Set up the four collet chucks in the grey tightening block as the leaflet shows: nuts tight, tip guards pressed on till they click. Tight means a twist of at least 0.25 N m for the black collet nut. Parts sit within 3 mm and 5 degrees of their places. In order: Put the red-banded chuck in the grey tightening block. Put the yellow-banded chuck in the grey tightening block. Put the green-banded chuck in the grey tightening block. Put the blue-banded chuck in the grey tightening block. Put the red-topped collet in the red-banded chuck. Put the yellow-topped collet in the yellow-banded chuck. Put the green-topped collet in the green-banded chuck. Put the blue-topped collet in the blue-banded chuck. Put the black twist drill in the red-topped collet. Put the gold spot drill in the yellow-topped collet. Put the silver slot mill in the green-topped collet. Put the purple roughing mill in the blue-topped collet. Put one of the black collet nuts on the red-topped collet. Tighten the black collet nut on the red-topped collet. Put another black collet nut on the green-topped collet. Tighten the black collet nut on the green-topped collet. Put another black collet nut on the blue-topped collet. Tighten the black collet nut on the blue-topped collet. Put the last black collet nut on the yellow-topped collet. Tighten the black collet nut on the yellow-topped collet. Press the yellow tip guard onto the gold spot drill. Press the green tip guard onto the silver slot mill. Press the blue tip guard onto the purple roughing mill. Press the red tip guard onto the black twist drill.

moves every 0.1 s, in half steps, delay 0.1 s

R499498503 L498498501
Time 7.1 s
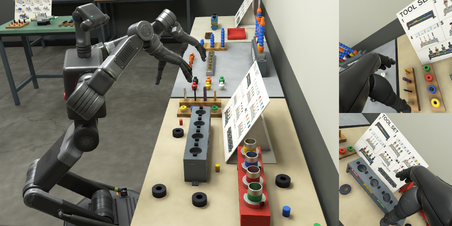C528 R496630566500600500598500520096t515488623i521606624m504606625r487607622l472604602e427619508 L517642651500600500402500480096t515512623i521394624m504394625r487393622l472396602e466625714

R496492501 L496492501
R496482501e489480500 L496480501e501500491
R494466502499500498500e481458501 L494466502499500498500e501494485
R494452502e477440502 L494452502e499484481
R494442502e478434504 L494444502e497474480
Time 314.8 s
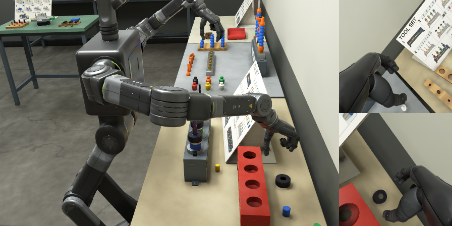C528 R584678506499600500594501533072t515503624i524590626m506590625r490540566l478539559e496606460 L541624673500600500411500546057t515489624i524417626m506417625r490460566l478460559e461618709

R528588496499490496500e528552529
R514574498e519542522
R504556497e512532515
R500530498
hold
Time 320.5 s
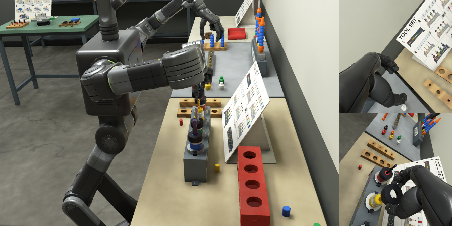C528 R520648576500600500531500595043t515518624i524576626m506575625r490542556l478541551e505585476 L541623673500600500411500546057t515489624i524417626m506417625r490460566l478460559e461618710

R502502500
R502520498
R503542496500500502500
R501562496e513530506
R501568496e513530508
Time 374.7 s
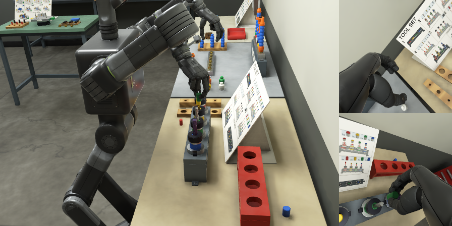C528 R517639552501600499566499425011t515532624i523555625m507559625r490543556l478542551e502562497 L541624674500600500411500546057t515489624i524417626m506417625r490460566l478460559e461617710

R495508505
hold
hold
hold
hold
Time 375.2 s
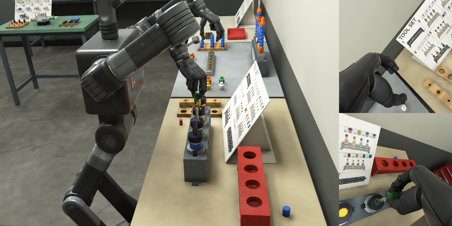C528 R517640552500600499566500425011t515532624i523555625m507559625r490543556l478542551e503562499 L541623673500600500411500546057t515489624i524417626m506417625r490460566l478460559e461617710

hold
hold
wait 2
R497510496502500498500
R495520495501500496500
R495528495
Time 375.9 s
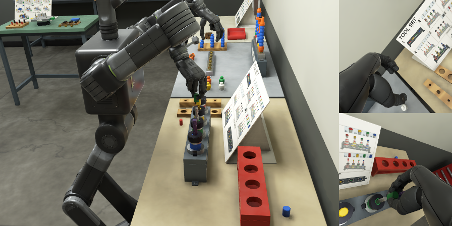C528 R517642552501600500566499425011t515532624i523555625m507559625r490543556l478542551e504563499 L541624673500600500411500546057t515489624i524417626m506417625r490460566l478460559e461617710

R499528496
R500522498
R500514498
R500510498
R500510498
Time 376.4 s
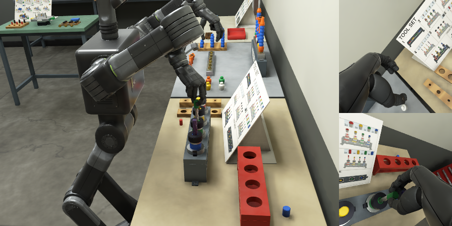C528 R517647552502600500566499425011t515532624i523555625m507559625r490543556l478542551e506565500 L541624673500600500411500546057t515489624i524417626m506417625r490460566l478460559e461617710

R500508498
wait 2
Ri499494498m499493497
hold
R500506498t502520493i499491497m499490496
R500518498t502523491i498489496m499489495
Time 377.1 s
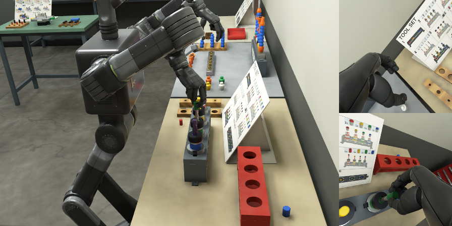C528 R517648552502600500566499425011t515532624i524555625m506559625r490543556l478542551e506566501 L541624673500600500411500546057t515489624i524417626m506417625r490460566l478460559e461617710

R500526498t502524491i497488496m499487495
R499522496m500487494
R499514496
R499510496t503520493i498490496m500488495
R498510498t503517495i498493497m499490495
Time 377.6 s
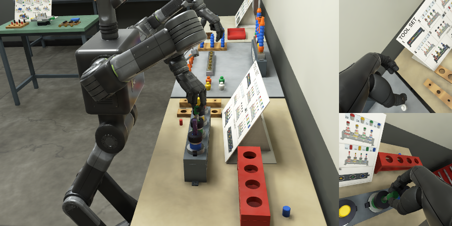C528 R517653551502600500566499425009t514533624i524554626m507559625r490543556l478542551e508569502 L541624673500600500411500546057t515489624i524417626m506417625r490460566l478460559e461617710

R498512498t504518494i498493497m499489495
R498512498500500500500t504521493i497492497m499488495
Rt504523491i497490496m499487494
Rt504524491i497489496
hold
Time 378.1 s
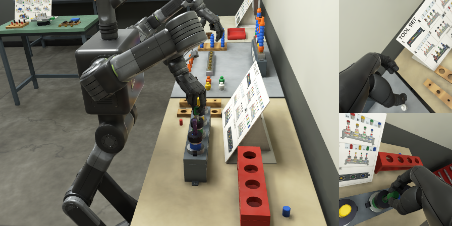C528 R517654552502600500566498425009t514533624i524554625m506559625r490543556l478542551e509569503 L541624673500600500411500546057t515489624i524417626m506417625r490460566l478460559e461617710

Ri498489495
Rt503518494i498492497m499490496
R499506496t501506498i499498499m500497499
R500502498t500499500i499501500m500501500
R500500498t500499500i500502500
R500498498t500499500i500502500m500502500
R499494496t500498500i500503500m500502500
R500488498t501495500i500507500m500506500r500499501l500499501
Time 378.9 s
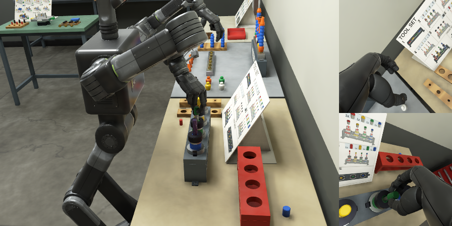C528 R517654552502600500566499425015t513530624i524557626m506561625r490543556l478542551e509569502 L541624673500600500411500546057t515489624i524417626m506417625r490460566l478460559e461617710

R500470498t501490500i499516500m500511500r500500503
R501452496500498500500t501488500i500517500m500513500r500499504l501498505
R512450480500492500500t501493500m500508500r501497504l501499504
R525462462500486500500r500498506
R542486438500476500500i500501500l500500502
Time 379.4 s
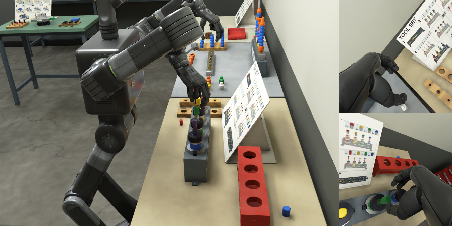C528 R520644547502600500571499430043t515518624i524576626m506575625r490540563l478540556e504565495 L541624673500600500411500546057t515489624i524417626m506417625r490460566l478460559e461617710

R556504420500470502500r500501503e464518396
R565514409500464502500r500500502l500500502e455528385
R568516406500462500500
R568518406500462500500r500500501l500500502
R569522408498462500500
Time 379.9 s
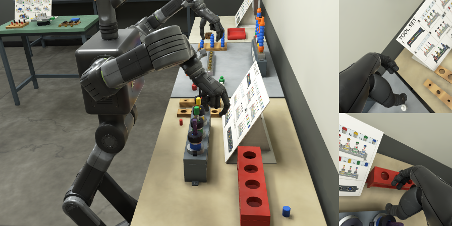C528 R534647527500600500588500452043t515518624i524576626m506575625r490540566l478540558e492573467 L541623673500600500411500546057t515489624i524417626m506417625r490460566l478460559e460617710

R567526408498462500500l501500501
R567530408500462500500e440548429
R567534408500464500500e443546439
R565538411500464498500e454544454
R563544413502464498500e463552461
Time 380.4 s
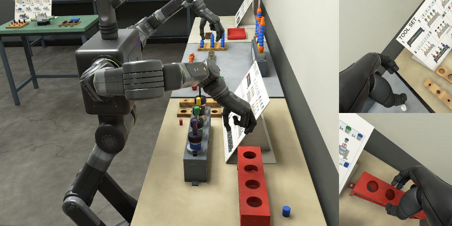C528 R552656503499600499599501485043t515518624i524576626m506575625r490540566l479540559e478585450 L541624673500600500411500546057t515489624i524417626m506417625r490460566l478460559e460617710

R563548413502464500500e474554469
R563552413500466500500e487550480
R563554415500466498500e499540490
R562556417502466498500e510532499
R560558417502466498500
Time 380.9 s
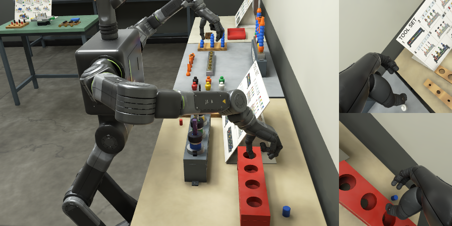C528 R566668484499600499599501512043t515518624i524576626m506575625r490540566l479540559e476596446 L541623673500600500411500546057t515489624i524417626m506417625r490460566l478460559e461617710

R560560421502468498500
R557564426500470498500
R548576437500474498500
R534584453500480498500
R517578476
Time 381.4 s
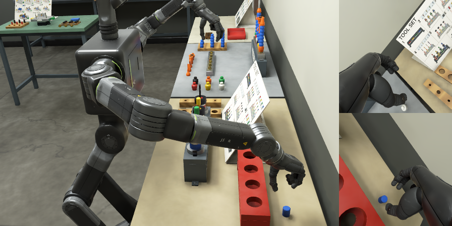C528 R578686468499600500594501535043t515518624i524576626m506575625r490540566l479540559e484610450 L541624673500600500411500546057t515489624i524417626m506417625r490460566l478460559e461617710

R507562491
R502532498
hold
hold
R498498500500498500500
hold
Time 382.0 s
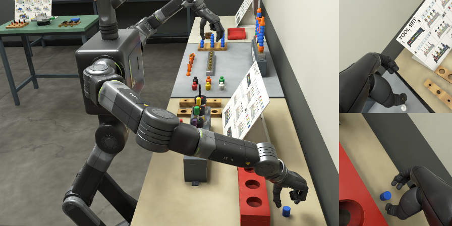C528 R579694467500600499593500536043t515518624i524576626m506575625r490540566l479540559e486616451 L541624673500600500411500546057t515489624i524417626m506417625r490460566l478460559e461617710

hold
hold
R502516500t500504500i500495500m500496500
R502532502
R503542504t500504501i500494500m500496501e512522513
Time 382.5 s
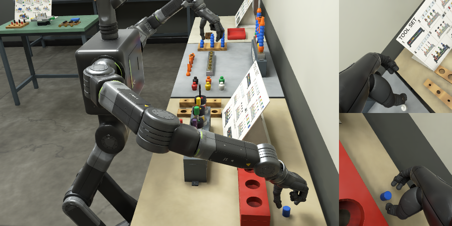C528 R579698467499600499593501537035t515521624i524571626m506571625r490540566l479540559e487619452 L541624673500600500411500546057t515489624i524417626m506417625r490460566l478460559e461617710

R502538502t500504500i500494500m500496500e512516513
R500524500t500504500i500494500m500495500e505512507
Rt500505500i500494500m500495500e500506502
Ri500494500m501495500
Rt500504500i500494500m501495500
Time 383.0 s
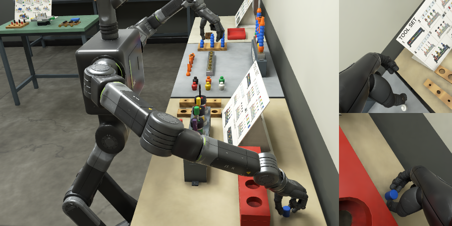C528 R580703467500600500593501537022t515527624i524563626m506565625r490540566l479540559e488621454 L541624673500600500411500546057t515489624i524417626m506417625r490460566l478460559e461617710

Rt500505500i500494500m500495500
Rt499500500i500499500m500495500
Rm500495500
R498500500t500503499i499497499m500499499
Rt501510498i499494499m500498499r500500499
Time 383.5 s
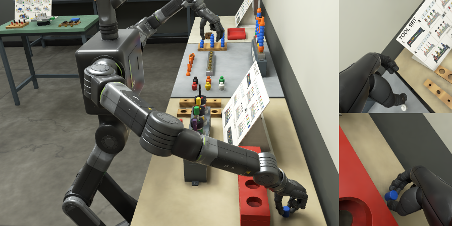C528 R580702467500600499593501537018t514527625i524560626m507559626r490540566l479540559e488621454 L541624673500600500411500546057t515489624i524417626m506417625r490460566l478460559e461617710

Rt502514497i499492498m499497498r500500497l500500497
Rm499496498
Rm500495498r500500497
Rt502512497i498492497r500500497l501501498
R500486498t502513497r500500497l501501498
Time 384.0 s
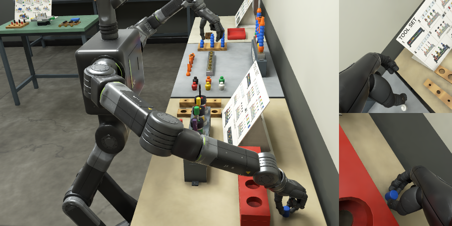C528 R580703467500600499593501537015t514529625i525559626m506559625r490540562l479540556e488621454 L541624673500600500411500546057t515489624i524417626m506417625r490460566l478460559e461617710

R498462500r500500497l500501498
R494432503500498500500r500500497l500500498
R489408510500494500500t502514496l500500498
R476396519500488500500m499495498r500501498l500501498e473442475
R464394531500482500500t502515496i498491497e462440473
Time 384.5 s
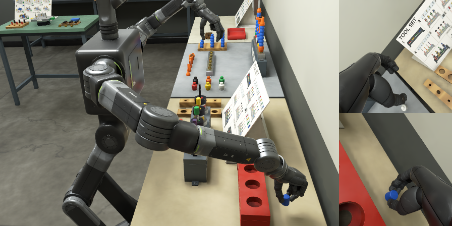C528 R578686469500600499591500541015t514529625i524559626m506559625r490540558l479541552e484612450 L541624673500600500411500546057t515489624i524417626m506417625r490460566l478460559e461617710

R449404543500474500500t503516496i498490497m499494498r500501499l500501499e456452474
R439416555502468502500r499501499e454464476
R429428562502464502500m500494497l500500499
R424438567502460502500r500501499
R422444569500458500500
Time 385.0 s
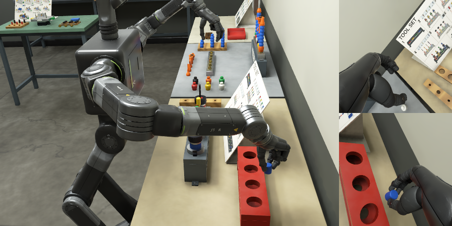C528 R563666483500600499577500563015t515529625i525559626m506559625r490542557l478542551e473603444 L541624673500600500411500546057t515489624i524417626m506417625r490460566l478460559e461617710

R422448569500458502500
R423448571500458502500
R424450569502458502500e481482494
R424450569502458502500
R424450569502460502500
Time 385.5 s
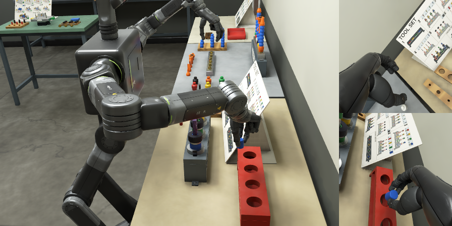C528 R544653500500600499551501586015t515529625i525559626m506559625r490542556l478542551e466599441 L541623673500600500411500546057t515489624i524417626m506417625r490460566l478460559e461617710

R422448569500460502500
R422448569500458502500
R424448569500458502500
R424450569502458502500
R430452564502462502500e513478508
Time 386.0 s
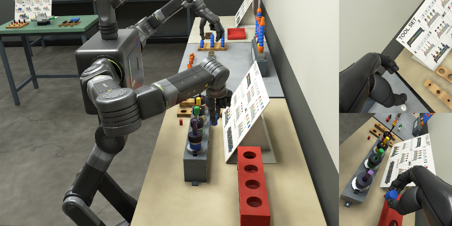C528 R525641517500600499518501598015t515529625i525559626m506559625r490542556l478542551e466596442 L541623673500600500411500546057t515489624i524417626m506417625r490460566l478460559e460617710

R437458555502466502500e513474510
R449472543500472502500
R467496529500482502500
R484508514502490502500
hold
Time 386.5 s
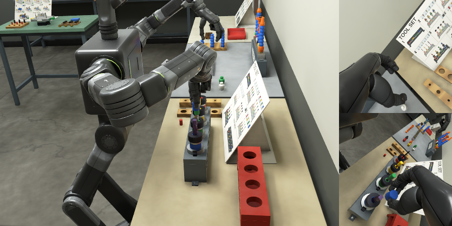C528 R514636527500600499498501600015t515529625i525559626m506559625r490542556l478542551e469593443 L541624673500600500411500546057t515489624i524417626m506417625r490460566l478460559e461617710

hold
R500500498
hold
Ri497489496m500495498r499501499
R500498498
hold
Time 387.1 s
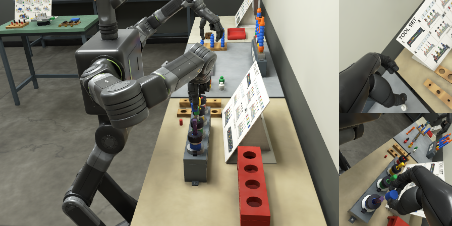C528 R514637527500600500497500600015t515529625i524559626m506559625r490543556l478542551e469593443 L541623673500600500411500546057t515489624i524417626m506417625r490460566l478460559e461617710

hold
hold
hold
R502500498
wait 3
R498512498500500502500
R496526497501500504500
R496538497
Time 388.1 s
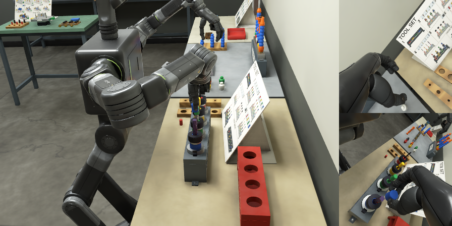C528 R513639527498600500497500600015t515529625i524559626m506559625r490543556l478542551e469594443 L541623673500600500411500546057t515489624i524417626m506417625r490460566l478460559e461617710

R497538496
R500530498
R502518498
R500512498
R500510498
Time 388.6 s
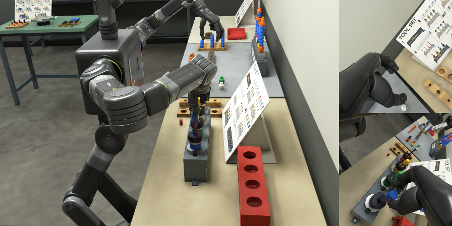C528 R513646527498600500497500600015t515529625i524559626m506559625r490543556l478542551e470597443 L541623673500600500411500546057t515489624i524417626m506417625r490460566l478460559e461617710

hold
hold
hold
R500514498t502519494i498487495
R500526498t503526491i497484494m500491497
R500528498t503526490i497484493m500491496
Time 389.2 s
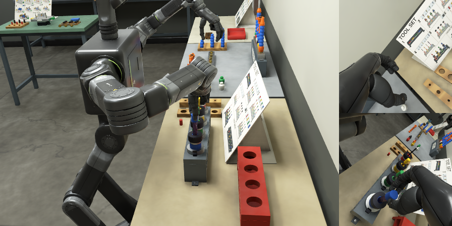C528 R513649527498600500497500600014t514530625i524559626m506559625r490543556l478542551e470598443 L541623673500600500411500546057t515489624i524417626m506417625r490460566l478460559e461617710

R500518498t504526490m499490495
R500512498t505526490
R500510498
R500510498
R500512498
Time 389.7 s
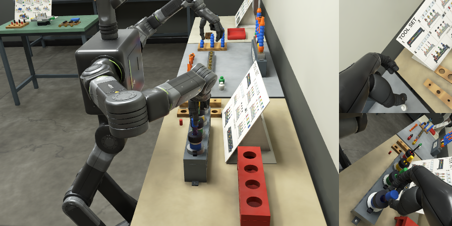C528 R513652527498600500497500600014t513530624i524558625m506559625r490543556l478542551e470600443 L541623673500600500411500546057t515489624i524417626m506417625r490460566l478460559e461617710

hold
hold
R501506496t505520494i497488496m500493498 L496510488500508500500t500497500i500502499m500503500
R501504496t502507499i499496499m500498500 L489520479500518500500t500495500i500504499m500505500
R501502496t500499500i500501500m500501500e500490502 L480534470500528500500i500504500
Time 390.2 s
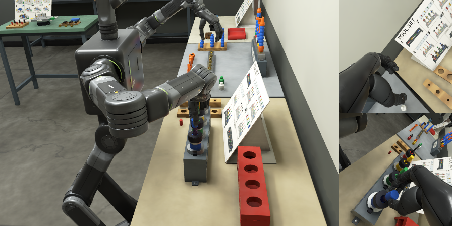C528 R513652527498600500497500600015t513529624i524559626m506559625r490543556l478542551e470600443 L540626672500600500414500551052t515487625i523419625m506420625r490460566l478460559e460618710

R500498498t500499500e498492498 L477540465500534500500t500496500i500505500m500505500
R500496498t500499499i500502499m500502499 L472546459500538500500t500497500i500502500m500502500e489522495
R500490498t500498500i500502500m500502500 L472546457500540500500t500486498i500507499m500506499r500499498l501500499
R501472496t501495500i500507500m500506500r500499501l500499501 L472546457500542500500t500499500i500501500m500501500r500499500l501501501
R501450494500502500500t501495500i500509500m500507500r500499502 L470548460500542500500t500491498i500506499m500505499r500500499l501500499
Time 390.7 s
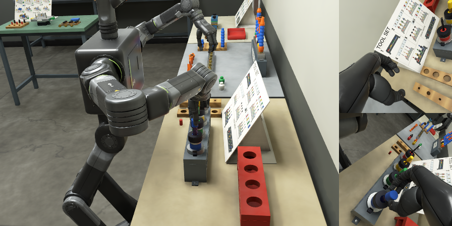C528 R513649527498600500497500600026t513524624i524565626m506565625r490542556l478541551e470598443 L533638662500600500438500578036t515477624i523426625m506426625r490459565l479461559e456623709

R499442480500510500500t502498500i500507500m500506500r500500505l501498505 L470548460500540500500t500506501i500498501m500498501r500500501l500500501
R497446462500520500500t501501500r500499504l501499504 L470548460500540500500
R496462442500530500500r500499507l501499506 L470548458500540500500e496504501
R497472430500536500500 L470548458500542500500e502502500
R496480424500538500500r500499503l501499503 L470548458500540502500e506492501
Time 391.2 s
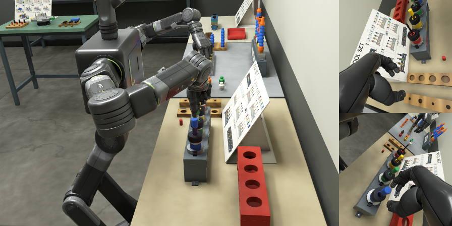C528 R512638515498600501519500598030t515524624i524570626m506569625r490541565l479539558e457598439 L525650652500600501468500595042t515482625i524425626m506425625r490459566l479461560e455624709

R498480424498540500500r500500502 L472546459498540500500e506474503
R498482422498540500500r500500501l500500501 L470550460498540502500e511464505
R498482424498540500500 L472548459500540500500e519466504
R498482424500540500500 L472548459500540500500e527466503
R498482424498540500500 L472548459500540500500e533466502
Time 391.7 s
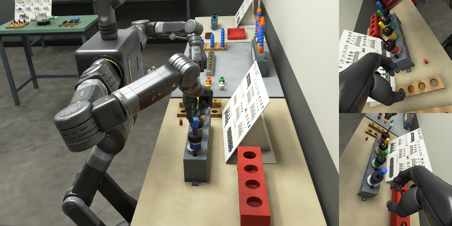C528 R511634498499600501549500587030t515524624i524570626m506569625r490541566l478539560e439604436 L518662643500600500499500600042t515482625i523425626m506425625r490459566l479461560e459617710

R498480424498540500500 L472548459500540500500
R498480424498540500500 L473548461500540500500
R498482424498540500500 L473548461498542500500
R498482424498540500500 L473548461498542500500
R498482426498540500500e478508503 L473548461500540500500e565486485
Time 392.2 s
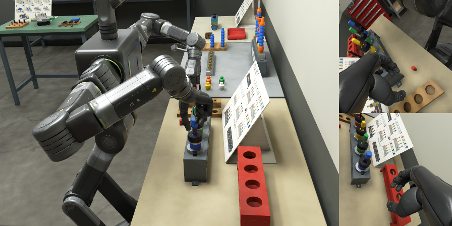C528 R510630479499600500575501566030t515524624i524570626m506569625r490541566l478539560e427609437 L511674633500600500534500594042t515482625i523425626m506425625r490459566l479461560e471609708

R500480423500540498500 L472550459500540500500e570492481
R498482424500540498500 L472548459500540500500
R498478424498540498500 L473546461500540500500
R498480426498538500500 L473546461500540500500
R499482432498536500500 L475546465498536500500
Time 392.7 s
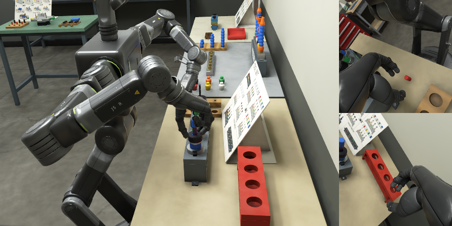C528 R509625460500600500593500536030t515524624i524570626m506569625r490541566l478539560e420612438 L504686623500600501564499577042t515482625i523425626m506425625r490459566l479461560e490607702

R499486444500530500500 L482544474498528500500
R499488460498522500500e494502503 L488542483500518500500e534532479
R499494480498512500500e508514499 L493528493500508500500e509528493
R501496496
R502496502 L502500502
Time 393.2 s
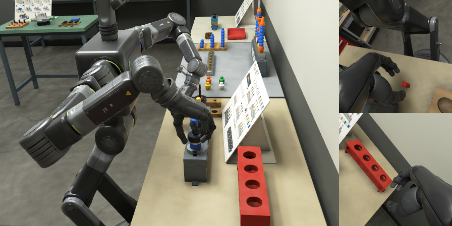C528 R509623451500600500598500521030t515524624i524570626m506569625r490541566l478539560e420614438 L500694619500600500574500567042t515482625i523425626m506425625r490459566l479461560e498612697

hold
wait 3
R503498506 L501498504
hold
hold
hold
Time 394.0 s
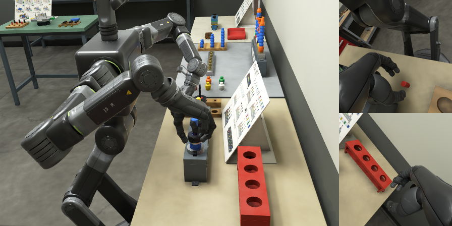C528 R509623451500600499598500521030t515524624i524570626m506569625r490541566l478539560e420614438 L501694619500600500574500567042t515482625i523425626m506425625r490459566l479461560e498612697

L502518500t500496500i500504500m500503500
L502534500t500493500i500507500m500505500
L502544502m500505500
L502538502t500494500i500507500m500505500
L500524502t500495500i500507500m500505500
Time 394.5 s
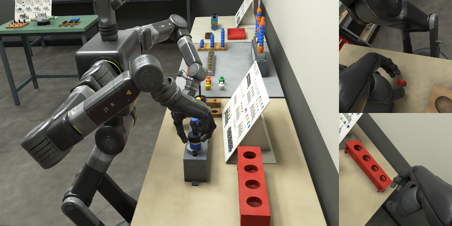C528 R509623451500600499598500521030t515524624i524570626m506569625r490541566l478539560e420614438 L501701619500600500574500567028t515475625i524432626m506430626r490459566l479461560e500615695

Lt500495500i500507500m500505500
Lt500495500i500507500m500506500
Lt499495500i500507500m500506500
Lt499495500i500507500m500506500
Lt500495500i500507500m500506500
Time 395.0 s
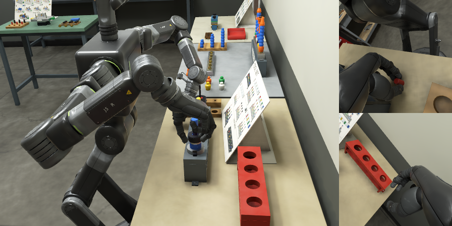C528 R509623451500600499598500521030t515524624i524570626m506569625r490541566l478539560e420614438 L501703619500600500574500567010t515467625i524443627m506440626r490459566l479461560e501615695

Lt500499500i500503499m500506500
Lm500506499
Lt501493498i499506498m500501499
Lt502486496i499508498m500501498r500500498l500500498
Lt502484496i498509498m500503498r500500497l501500497
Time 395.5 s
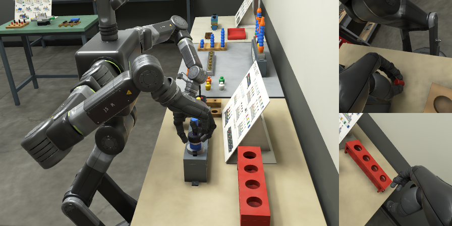C528 R509623451500600499598500521030t515524624i524570626m506569625r490541566l478539560e420614438 L501703619500600500574500567006t514466625i525446626m506443625r490459565l479461559e501615695

Lt502487496m500505498
Li497509497r500500497l501499497
Lr500500497
hold
L502488500r500500497l500500498
